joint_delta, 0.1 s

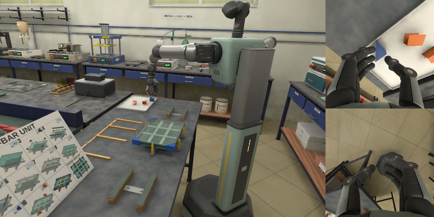R joints 119 69 -133 122 -72 0 -68, 405 -375 988, -2 0 -100, -89 -46 1, 19, tips 0 -19 145, 23 18 147, 0 18 147, -23 18 147. L joints 88 26 -111 53 -71 11 35, 664 285 928, 0 0 -100, -10 99 0, 22, tips 0 21 145, 23 -19 147, 0 -19 146, -23 -18 146. Torso joints 826. Base. Camera -888 1035 1456, 82 -46 -36, -48 -88 3

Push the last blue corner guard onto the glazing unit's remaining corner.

R500500500500500500500501t500500500i500500500m500500500r500501500 L499503500501501499499499t500500499i500500499m500500500r500500500 B500500500
